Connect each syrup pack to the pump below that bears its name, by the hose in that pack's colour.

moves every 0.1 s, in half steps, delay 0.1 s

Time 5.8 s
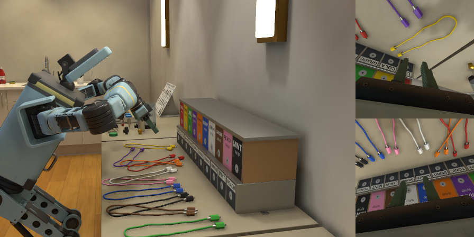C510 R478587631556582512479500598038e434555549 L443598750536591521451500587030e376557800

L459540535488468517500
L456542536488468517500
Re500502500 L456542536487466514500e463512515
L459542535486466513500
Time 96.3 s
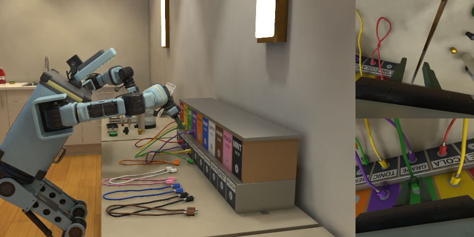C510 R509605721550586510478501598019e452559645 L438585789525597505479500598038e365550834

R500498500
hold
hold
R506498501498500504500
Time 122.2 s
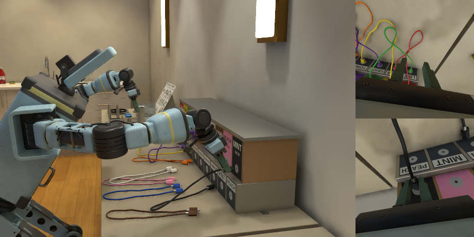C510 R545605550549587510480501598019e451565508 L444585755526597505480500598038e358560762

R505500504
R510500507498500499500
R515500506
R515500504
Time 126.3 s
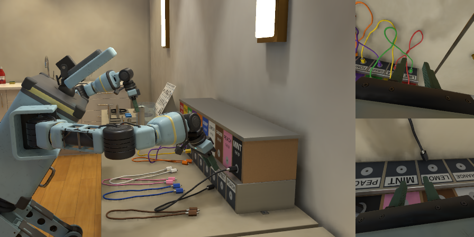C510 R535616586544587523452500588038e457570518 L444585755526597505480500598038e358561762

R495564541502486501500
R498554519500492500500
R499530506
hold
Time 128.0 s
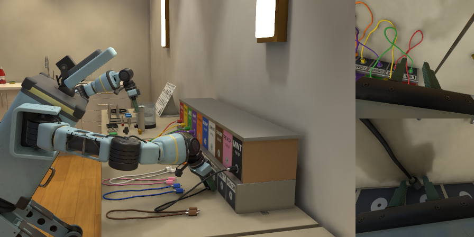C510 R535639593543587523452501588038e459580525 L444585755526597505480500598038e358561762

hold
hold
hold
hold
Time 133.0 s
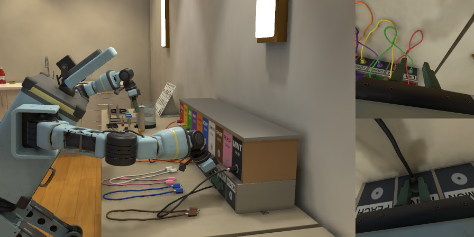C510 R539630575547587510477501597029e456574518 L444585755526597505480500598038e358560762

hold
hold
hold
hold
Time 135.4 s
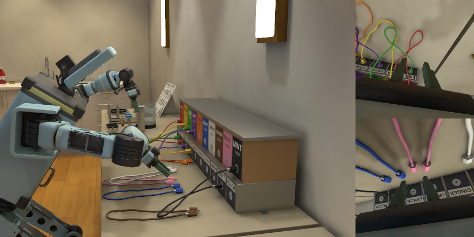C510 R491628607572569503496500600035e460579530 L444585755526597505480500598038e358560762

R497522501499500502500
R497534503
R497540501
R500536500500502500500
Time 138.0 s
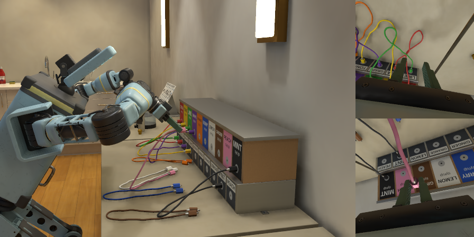C510 R505575588571570508488500599019e450554510 L444585755526597505480500598038e358560762

R541450415
R541454415500498500500
R538458416500496500500
R533464427
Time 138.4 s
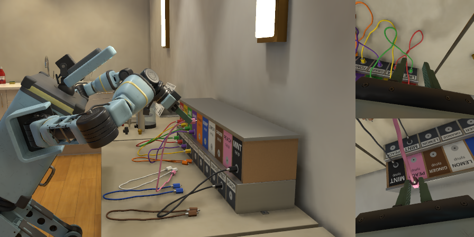C510 R515562567571570511485500599019e441554498 L444585755526597505480500598038e358560762

R526472444500498500500
R514482471
hold
R500500500
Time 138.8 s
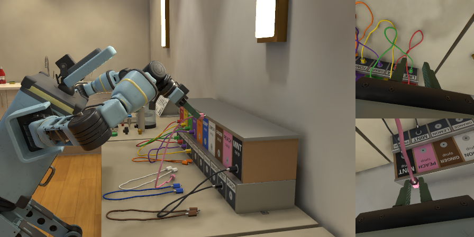C510 R519557557571570512483500599019e439554496 L444585754526597505480500598038e358560762

hold
hold
hold
hold
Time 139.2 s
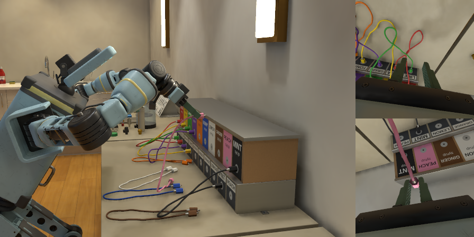C510 R519557557571570512484500599019e439554496 L444585754526597505480500598038e358560762

hold
hold
R504520485
R510542467
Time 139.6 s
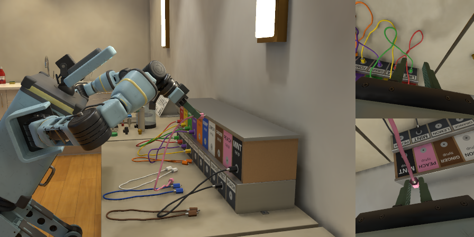C510 R519558557571570512484500599019e438555495 L444585755526597505480500598038e358560762

R515560450
R516570442500498500500
R516574437
R516574437500498500500
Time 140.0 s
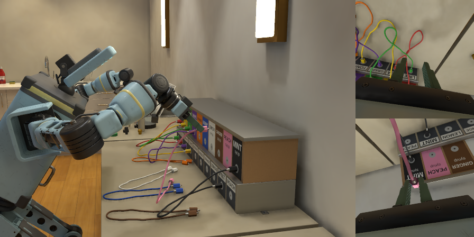C510 R523572546571570513483500598019e431562488 L444585754526597505480500598038e358560762

R518574438
R518576438498498499500
R517578440
R514582447500498500500
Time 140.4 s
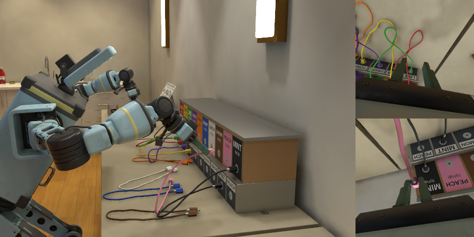C510 R526588532570570513481501598019e424567483 L444585755526597505480500598038e358560762

R512588457499498502500
R508592471499498502500
R506590501500498500500e504514502
R506584531e518514510
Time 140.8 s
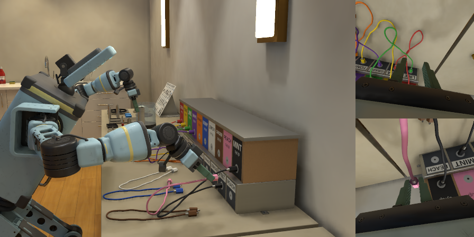C510 R529608524570570514480500598019e422571482 L444585754526597505480500598038e358560762

R506570561e530512517
R508558577e541514526
R516548583e553520538
R527544579
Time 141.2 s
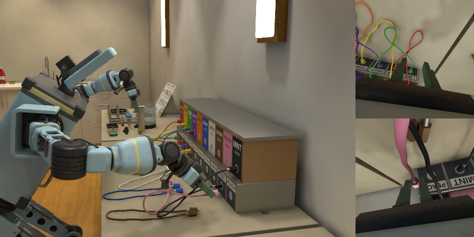C510 R530621536570570514479501598019e428573486 L444585755526597505480500598038e358561762

R539532556
R545520532
R529508514
R509502504
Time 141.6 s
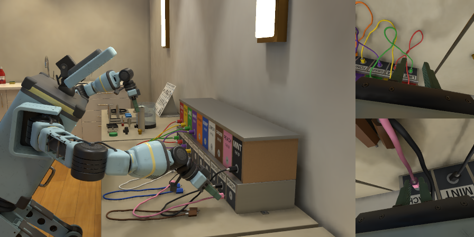C510 R539629549570570514479500598019e440578496 L444585755526597505480500598038e358560762

hold
hold
R506500502498500504500
R511500505498500506500
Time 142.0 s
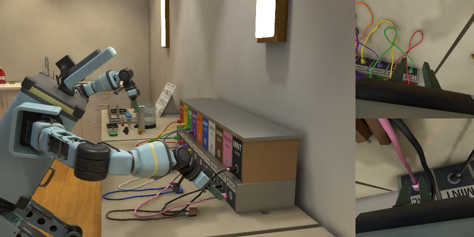C510 R539629549570570514479501598019e440577496 L444585754526597505480500598038e358560762

R515500506
R515500504499500502500
R518500503
R522498505
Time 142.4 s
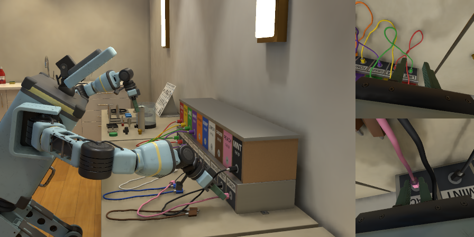C510 R542629550567573514479501598019e443577499 L444585754526597505480500598038e358560762

R530498506
R534498506
R534500506
hold
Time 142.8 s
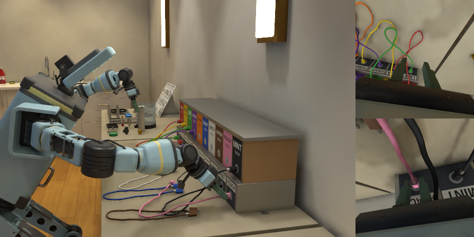C510 R544629550566574513479501598019e445577501 L443585754526596505480500598038e358560762

hold
R529500504
R531500505
R533500505
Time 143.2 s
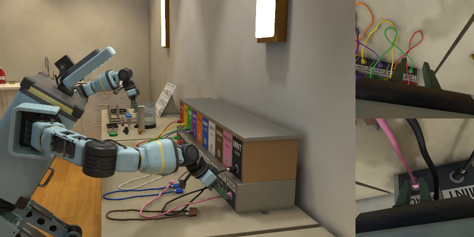C510 R544629550566574513479501598019e445577501 L443585754526596505480500598038e358560762

R528500506
R511500500
R494500498
R492500499
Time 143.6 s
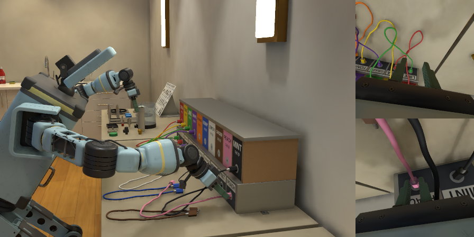C510 R544629550567573513479501598019e445577501 L443585755526597505480500598038e358561762

hold
hold
hold
R492498499500500500519
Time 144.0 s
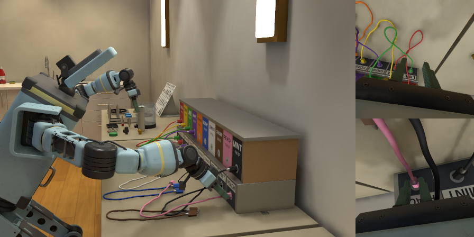C510 R544629550568572514479501598019e444578500 L444585755526597505480500598038e358560762

R492498499
hold
hold
hold
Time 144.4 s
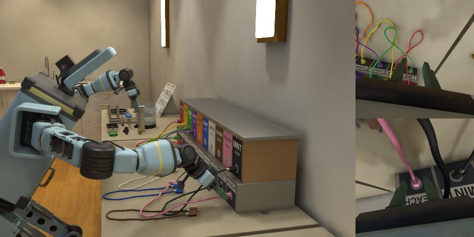C510 R543629550568572514479501598038e443578499 L444585754526597505480500598038e358560762

hold
hold
R476490494
R452478484
R440466461
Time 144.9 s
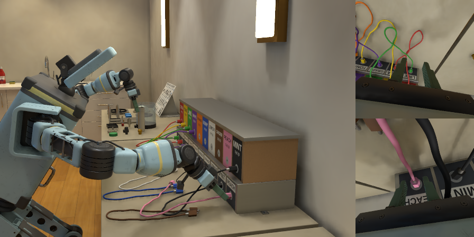C510 R540627549568572514479500598038e439576495 L444585755526597505480500598038e358560762

R442464438
R462468416
R481470407
R493450421
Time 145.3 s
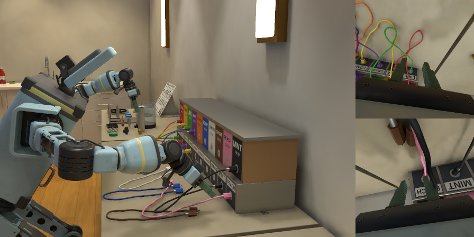C510 R529620534568572514479501598038e426573484 L443585755526597505480500598038e358561762

R498422445
R498404475
R493400501e501472498
R484414537
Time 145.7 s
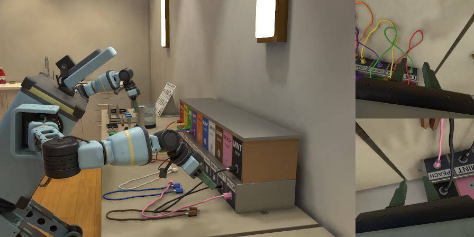C510 R528603524568572514479501598038e422568482 L444585755526597505480500598038e358561762

R475436563
R468470584
R464494593500498500500
R462510599499490502500
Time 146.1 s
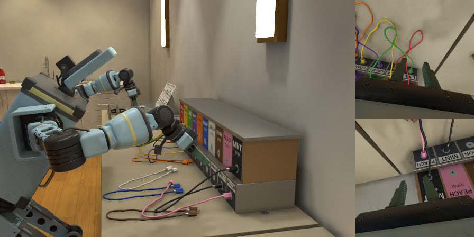C510 R522591539568572514479501598038e427566485 L444585755526597505480500598038e358561762

R462516599499482506500
R463518595499474508500
R465520587499468508500e526498520
R468524580496464509500e524494519
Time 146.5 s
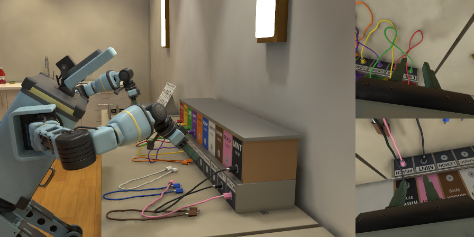C510 R515594558563575521467501595038e431566488 L444585755526597505480500598038e358561762

R469526576496462509500
R469530576496464509500
R468534573495464507500
R469536572495464507500
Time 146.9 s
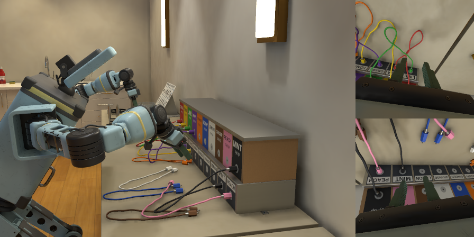C510 R507601577548580536440500580038e439567494 L444585755526597505480500598038e358560762

R470540570494464508500
R472546566492464508500
R472550564493464506500e531510535
R471560562493468506500
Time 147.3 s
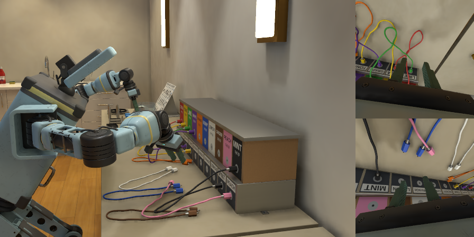C510 R501609590535584542423500563038e445569500 L444585755526597505480500598038e358560762

R473570558494472504500
R478572541497480503500
R486560522497490501500
R492534508
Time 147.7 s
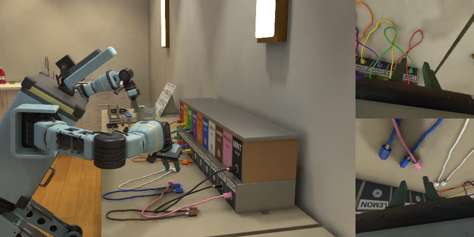C510 R496623602523586545411500546038e450574508 L444585755526597505480500598038e358560762

hold
R500500500
hold
R502500501500500500493
R502508510500498500500
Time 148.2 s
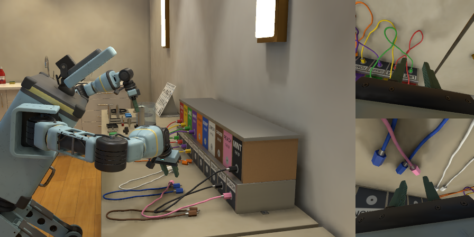C510 R495628603522587544411500545038e451576509 L444585755526597505480500598038e358560762

R502518516500496500500
R503530519499494502500e512504518
R504538517499494502500e514488519
R502536510e511486516
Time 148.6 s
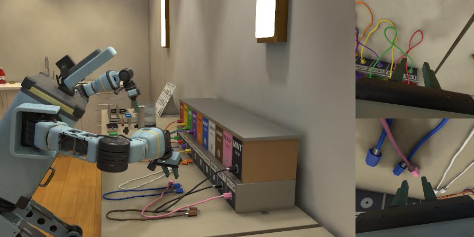C510 R495633607520587545409499541031e453576513 L444585755526597505480500598038e358561762

R499528502
R493518486
R489508476e487496479
R493502482e491492485
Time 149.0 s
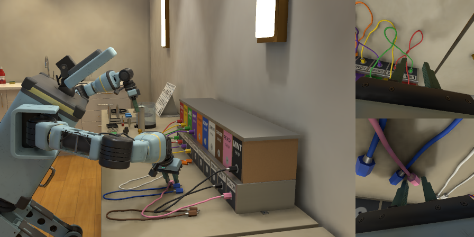C510 R495638607520587545409499541031e453576512 L444585755526597505480500598038e358561762

Re498492495
hold
R499500502500500500469
hold
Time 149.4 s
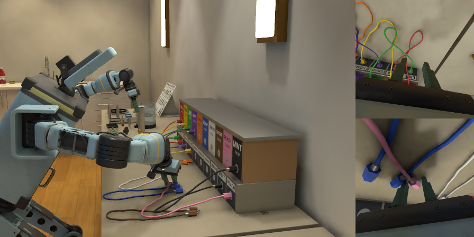C510 R494638604520587545409499541031e452574511 L444585755526597505480500598038e358561762

hold
hold
hold
hold
R501474498
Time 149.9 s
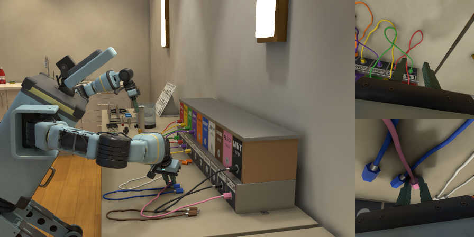C510 R494638604520587545409500541019e452574511 L444585755526597505480500598038e358561762

R503446497500504500500
R511428490501516498500
R522422479503526499500
R532430470503532499500
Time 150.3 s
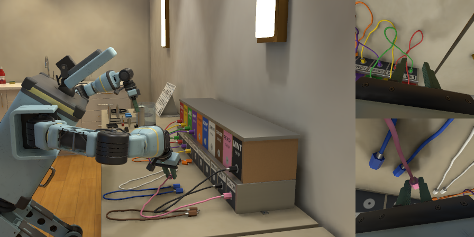C510 R495628603523587544411500546019e451570509 L444585755526597505480500598038e358561762

R539440465503534499500
R547452457503536497500
R550458454503536497500
R553460453502536496500e492476492
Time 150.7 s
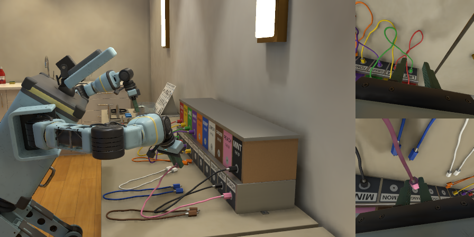C510 R505614594536585538428500569019e448565505 L444585755526597505480500598038e358561762

R553462453502536496500e495480496
R553462453502536496500e499484502
R553466453502536496500
R557464455502536496500
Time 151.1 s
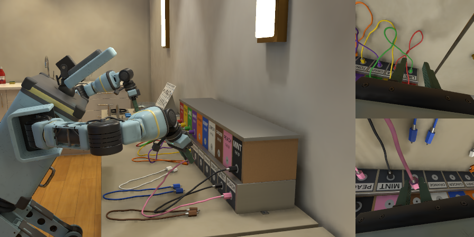C510 R517605584548583528449500586019e448561505 L444585755526596505480500598038e358560762

R560474456501536498500
R570484463502532496500
R577500472500528496500
R569520486499518497500
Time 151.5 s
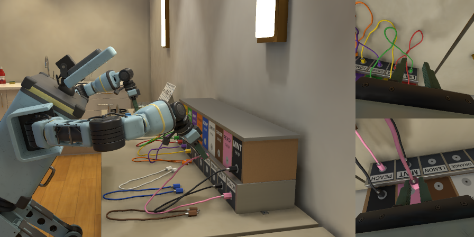C510 R529601576554582517470500595019e450560507 L444585755526597505480500598038e358560762

R554528501
R528520506
R508506501
hold
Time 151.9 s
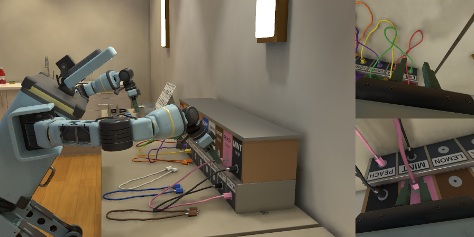C510 R540605575556582512478501598019e454562514 L444585755526597505480500598038e358560762

hold
R506502502
R511502505
R513500506
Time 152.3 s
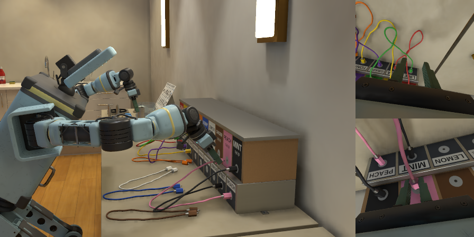C510 R541605574556582512478501598019e454562514 L444585754526597505480500598038e358560762

R513500506
R518500503
R522500505
R531500505
